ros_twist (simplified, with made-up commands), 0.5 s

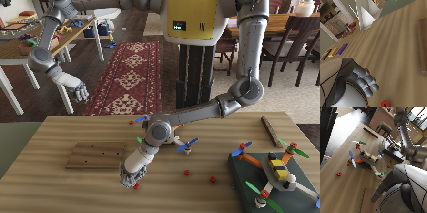R 493 -400 1037, 0 1 -100, -13 99 1, 14, tips 15 29 134, 16 73 136, 7 47 80, -10 44 71. L 670 -42 882, -2 0 -100, -85 53 2, 37, tips 14 -24 134, 26 -78 135, 6 -76 135, -11 -43 71. Base. Camera 1029 220 1532, -74 -31 -59, -37 93 -3

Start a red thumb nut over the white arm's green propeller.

right_twist: {linear: {x: 0.000, y: 0.002, z: 0.001}, angular: {x: 0.00, y: 0.00, z: 0.00}}
right_gripper: {position: 0.014}
right_thumb: {thumb_x: 0.000, thumb_y: 0.000, thumb_z: 0.000}
right_index: {index_x: 0.000, index_y: 0.000, index_z: 0.000}
right_middle: {middle_x: 0.000, middle_y: 0.000, middle_z: 0.000}
right_ring: {ring_x: 0.000, ring_y: 0.000, ring_z: 0.000}
left_twist: {linear: {x: 0.007, y: -0.003, z: -0.023}, angular: {x: -0.01, y: 0.00, z: 0.06}}
left_gripper: {position: 0.035}
left_thumb: {thumb_x: 0.000, thumb_y: 0.001, thumb_z: 0.000}
left_index: {index_x: 0.000, index_y: 0.005, index_z: 0.000}
left_middle: {middle_x: 0.001, middle_y: -0.001, middle_z: 0.000}
left_ring: {ring_x: 0.000, ring_y: 0.000, ring_z: 0.000}
cmd_vel: {linear: {x: 0.000, y: 0.000}, angular: {z: 0.000}}
